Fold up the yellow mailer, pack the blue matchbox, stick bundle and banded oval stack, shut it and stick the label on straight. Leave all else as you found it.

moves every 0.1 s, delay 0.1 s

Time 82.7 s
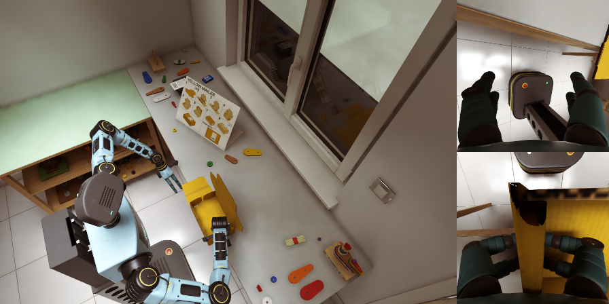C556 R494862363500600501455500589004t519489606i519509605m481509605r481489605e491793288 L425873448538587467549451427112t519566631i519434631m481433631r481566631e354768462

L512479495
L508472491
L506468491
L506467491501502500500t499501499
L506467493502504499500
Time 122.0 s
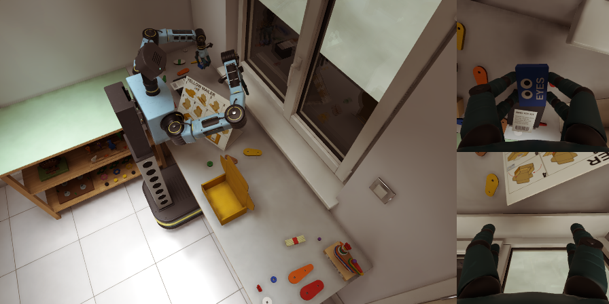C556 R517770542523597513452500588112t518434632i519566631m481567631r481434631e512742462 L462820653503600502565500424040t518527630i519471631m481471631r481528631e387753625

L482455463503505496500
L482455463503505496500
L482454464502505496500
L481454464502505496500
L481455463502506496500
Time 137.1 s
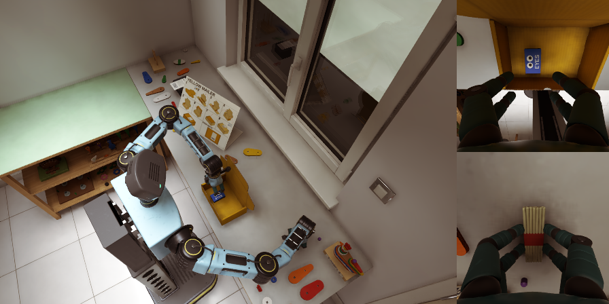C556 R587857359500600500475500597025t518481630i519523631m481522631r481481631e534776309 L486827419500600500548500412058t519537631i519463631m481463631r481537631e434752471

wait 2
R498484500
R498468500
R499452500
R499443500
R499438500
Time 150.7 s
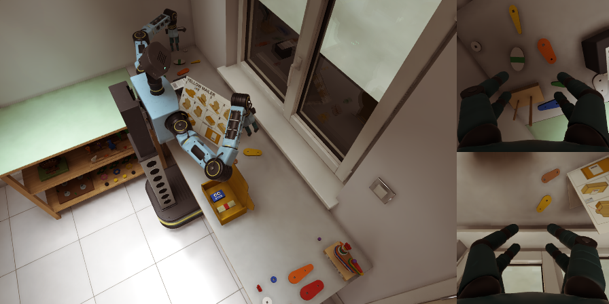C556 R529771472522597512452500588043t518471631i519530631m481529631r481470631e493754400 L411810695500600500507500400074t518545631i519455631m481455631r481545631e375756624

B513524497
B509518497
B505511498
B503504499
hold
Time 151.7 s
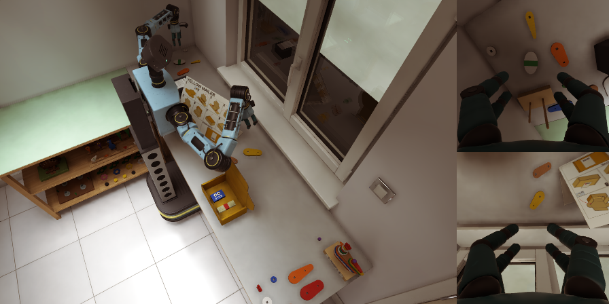C556 R528771482523597512453500588043t518471631i519530631m481529631r481470631e492754413 L413810706500600500506500400074t518545631i519455631m481455631r481545631e377756638

R499512498e500512500 L500511498e501512500
R500521498e500521500 L500520498e501521500
R500527499e500526500 L500526499e501526500
R500529499e500528500 L500528499e501527500
R499526499e501527501 L499525499e501527500
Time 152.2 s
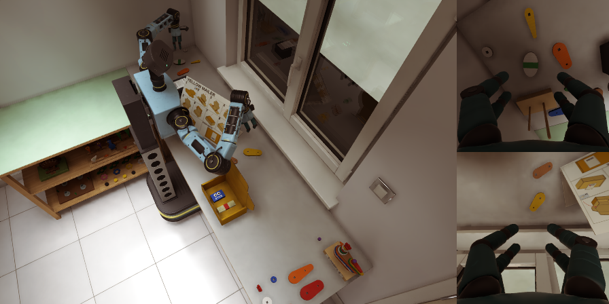C556 R529779482523597512453500588043t518471631i519530631m481529631r481470631e492760412 L413818705500600500506500400074t518545631i519455631m481455631r481545631e377762638

R499520498e502523501 L499518499e500523500
L499509499
hold
hold
L499503499
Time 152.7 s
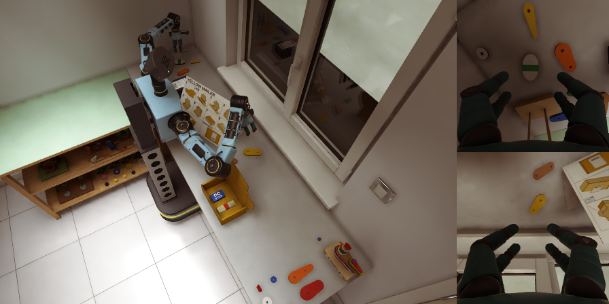C556 R528785482523597512453500588043t518471631i519530631m481529631r481470631e492769413 L413824706500600500506500400074t518545631i519455631m481455631r481545631e377770638

L494520500500501500500
L489538502500502500500
L488551502
R499500500 L491552502
L494536500501501499500
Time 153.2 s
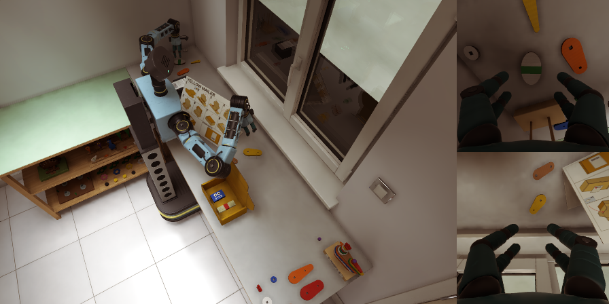C556 R528785482523597512453500588043t518471631i519530631m481529631r481470631e492769413 L410838706499600500505500400074t518545631i519455631m481455631r481545631e377772638

hold
L499503499
L500499499500500500500
L500499499
hold
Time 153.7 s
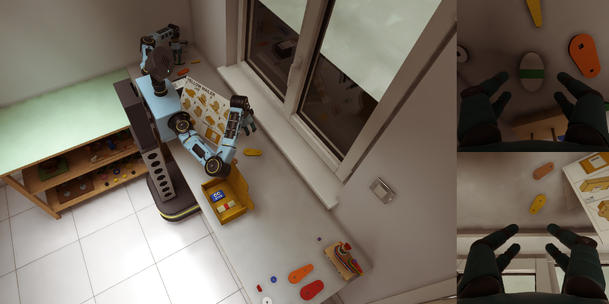C556 R528785482523597512453500588043t518471631i519530631m481529631r481470631e492769413 L409844707500600500504500400074t518545631i519455631m481455631r481545631e378774638

L499502499
L499515500500499500500
L499528501500498500500
L499533501
L499529501
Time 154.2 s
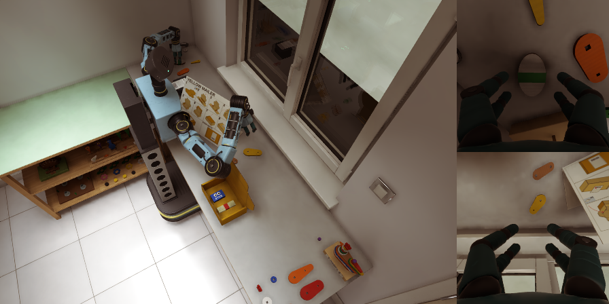C556 R528785482523597512453500588043t518471631i519530631m481529631r481470631e492769413 L409851707500600500505500400074t518545631i519455631m481455631r481545631e381775639

L499517500
hold
hold
hold
L500499499
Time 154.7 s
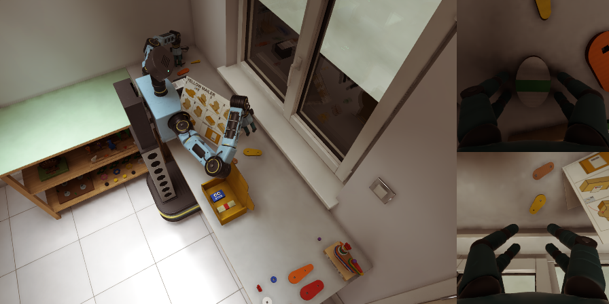C556 R528785482523597512453500588043t518471631i519530631m481529631r481470631e492769413 L409857707500600500506500400074t518545631i519455631m481455631r481545631e384778639

Lt500495500i500505500m500506500r500495500
hold
Lt500495500r500495500
Lt500495500i500505500m500505500r500495500
Lt500495500i500505500m500505500r500495500
Lt500495500i500505500m500505500r500495500
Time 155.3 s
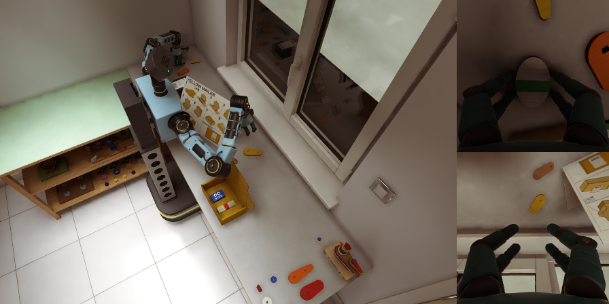C556 R528785482523597512453500588043t518471631i519530631m481529631r481470631e492769413 L409857707500600500506500400061t518538631i519461631m481462631r481539631e384778639

Lt500495500i500505500m500505500r500495500
Lt500495500i500505500m500505500r500495500
Lt500495500i500505500m500505500r500495500
Lt500495500i500505500m500505500r500495500
Lt500499500i500505500m500505500r500495500
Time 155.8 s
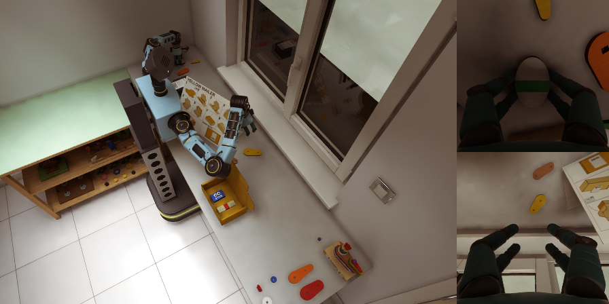C556 R528785482523597512453500588043t518471631i519530631m481529631r481470631e492769413 L409857707500600500506500400048t518531631i519467631m481468631r481532631e384778639

Lt500501500i500500499m500499500r500495500
Lt500497499i500504499m500503499r500497499
Lt500491498i500511498m500511498r500489498
Lt500486497i500520496m500520495r500482495
Lt500486497i500522495m500522495r500480495
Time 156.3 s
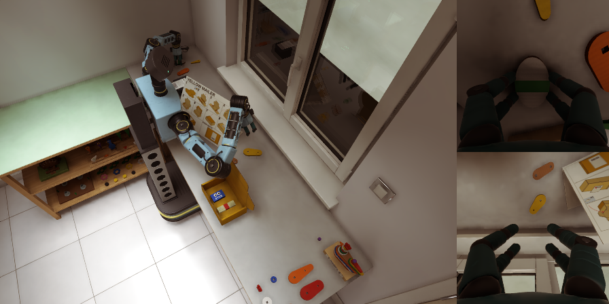C556 R528785482523597512453500588043t518471631i519530631m481529631r481470631e492769413 L409857707500600500506500400046t518530631i519468631m481470631r481529631e384778639

hold
Lm500520495
hold
Li500520495
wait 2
L500484499
L500468499
L499452499
L499444498
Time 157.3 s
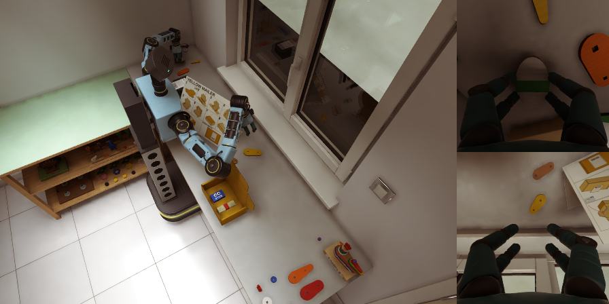C556 R528785482523597512453500588043t518471631i519530631m481529631r481470631e492769413 L409850707500600500506500400044t519529631i519469631m481471631r481528631e382776639

L499439499
L499441499
L499459499
L500479498
hold
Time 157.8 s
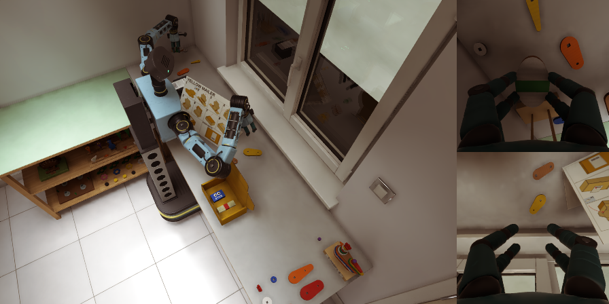C556 R528785482523597512453500588043t518471631i519530631m481529631r481470631e492769413 L409828707500600500506500400044t519529631i519469631m481471631r481528631e376772638

hold
hold
R499497499 L499497499e502496500
R500491498e500491500 L499490499e501489500
R500482499e501483500 L499481499e500480500
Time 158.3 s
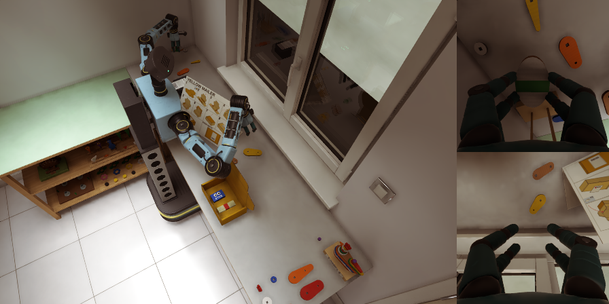C556 R528785482523597512453500588043t518471631i519530631m481529631r481470631e492768413 L409827707500600500506500400044t519529631i519469631m481471631r481528631e377771638

R499474499e501476501 L499473499e500475500
R499470499e502473502 L499469499e500472500
R499470498e501473501 L499470499e501472500
R500476498e500474500 L500475499e501474500
R500484499e498480499 L500483499e501480500
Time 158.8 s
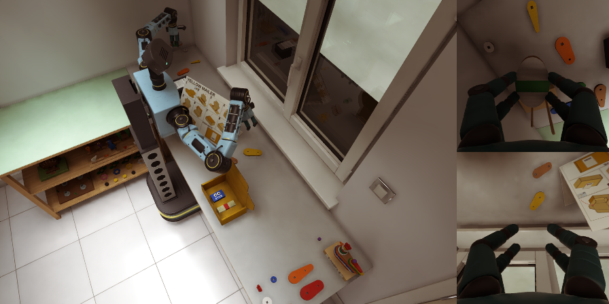C556 R528773482523597512453500588043t518471631i519530631m481529631r481470631e492758413 L409815707500600500506500400044t519529631i519469631m481471631r481528631e377760638

R499493499
hold
hold
hold
hold
B499499500
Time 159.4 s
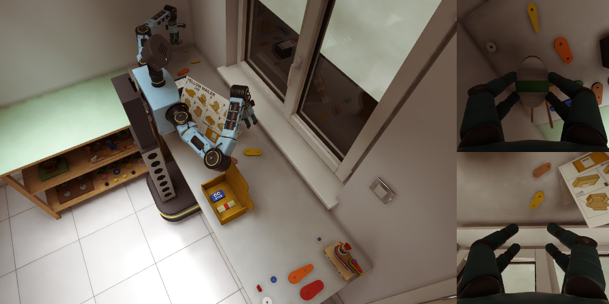C556 R528770482523597512453500588043t518471631i519530631m481529631r481470631e492753413 L409812707500600500506500400044t519529631i519469631m481471631r481528631e377755638

B497494500
B493488500
R500500496 B489481500
B485475500
B482470500
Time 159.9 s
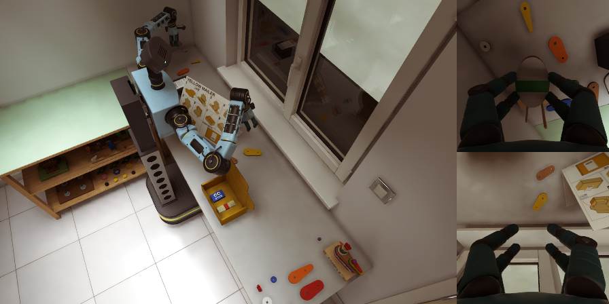C556 R528770475523597512453500588043t518471631i519530631m481529631r481470631e491753407 L409812701500600500506500400044t519529631i519469631m481471631r481528631e376756632

B478464500
B475459500
B473454500
B471450500
B468446501
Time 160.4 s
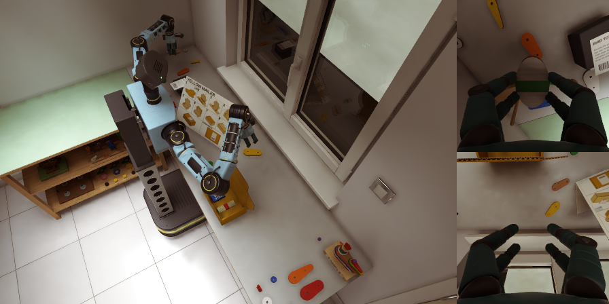C556 R527770450523597512453500588043t518471631i519530631m481529631r481470631e490753383 L407812675500600500506500400044t519529631i519469631m481471631r481528631e375756609

B466444501
L499499498 B465441500
B464439500
B463438500
B462438500
